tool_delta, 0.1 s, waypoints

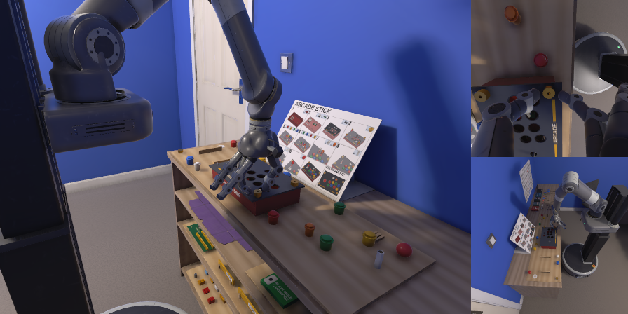R 67 376 730, 0 100 0, -92 0 -39, 34, tips 0 -30 176, 30 124 158, 0 27 178, -30 122 159. Base. Camera 477, 0 36 93, 100 -1 0

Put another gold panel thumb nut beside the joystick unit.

R435510471500500449503t500499500i500501499m500500500r500502498 B500500500
